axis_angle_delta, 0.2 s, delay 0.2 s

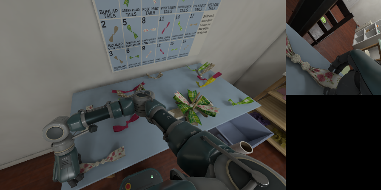R 238 225 883, -2 18 -98, -100 -8 0, 32, tips 15 20 125, 24 67 126, 6 66 126, -10 40 60, -21 40 54. Base. Head -17 49. Camera 128 -23 1408, 63 -20 -75, -30 -96 0

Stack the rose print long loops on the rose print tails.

position: 0.9 -4.0 2.8; rotation: -0.04 0.04 -1.00 1.1; gripper: 1.8; thumb: 0.3 3.1 -0.9; index: -0.2 -1.5 -0.5; middle: 0.0 -1.5 -0.6; ring: 0.0 0.1 -0.3; little: 0.0 0.1 -0.2
base: 0.0 0.0 0.0
